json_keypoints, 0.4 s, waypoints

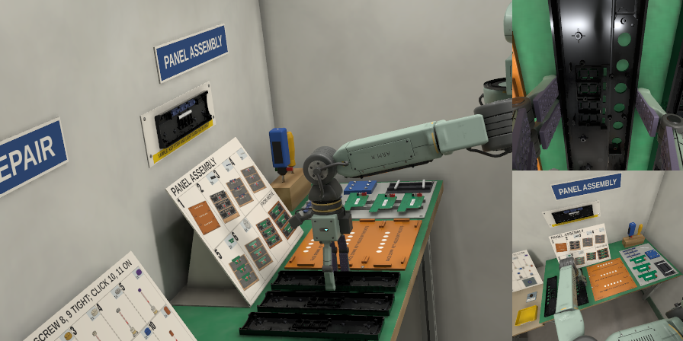R 543 422 18, 0 0 -100, -13 99 0, 73. Base. Camera -59 1842 694, 45 -85 -27, -89 -44 -13
{"arm": {"points": [543.3, 422.2, 138.4, 549.3, 375.7, 18.5, 537.4, 468.4, 18.4]}, "base": [0.0, 0.0, 0.000]}

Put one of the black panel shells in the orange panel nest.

{"arm": {"points": [545.7, 405.7, 172.6, 546.5, 361.9, 52.6, 545.2, 449.6, 52.6]}, "base": [-0.3, 0.1, 0.000]}
